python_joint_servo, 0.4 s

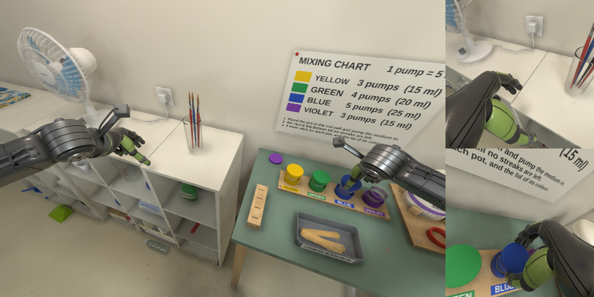R joints 47 72 -56 110 37 -84 90, 473 -436 85, 6 0 -100, 63 -78 4, 52, tips 15 12 124, 24 79 125, 6 79 125, -9 40 59, -21 40 54. L joints 79 69 -78 124 51 -68 101, 499 245 194, 23 -40 -89, -86 -51 0, 80, tips 15 1 124, 24 -94 125, 6 -94 125, -10 -40 66, -21 -39 60. Torso joints 452. Base. Head 0 43. Camera 105 0 577, 73 0 -68, 0 -100 0
right.servo_j([0.828, 1.256, -0.975, 1.928, 0.648, -1.459, 1.573])
right.gripper.move(0.052)
right.move_thumb(0.015, 0.012, 0.124)
right.move_index(0.024, 0.079, 0.125)
right.move_middle(0.006, 0.079, 0.125)
right.move_ring(-0.009, 0.040, 0.059)
right.move_little(-0.021, 0.040, 0.054)
left.servo_j([1.384, 1.207, -1.353, 2.169, 0.882, -1.193, 1.757])
left.gripper.move(0.080)
left.move_thumb(0.015, 0.001, 0.124)
left.move_index(0.024, -0.094, 0.125)
left.move_middle(0.006, -0.094, 0.125)
left.move_ring(-0.010, -0.040, 0.066)
left.move_little(-0.021, -0.039, 0.060)
torso.move(0.452)
base.move(0.000, 0.000, 0.000)
head.move(0.001, 0.750)

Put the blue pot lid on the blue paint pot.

right.servo_j([0.816, 1.250, -0.980, 1.922, 0.635, -1.448, 1.582])
right.gripper.move(0.038)
right.move_thumb(0.015, 0.015, 0.124)
right.move_index(0.024, 0.078, 0.125)
right.move_middle(0.006, 0.078, 0.125)
right.move_ring(-0.009, 0.041, 0.057)
right.move_little(-0.021, 0.041, 0.052)
left.move_little(-0.021, -0.039, 0.059)
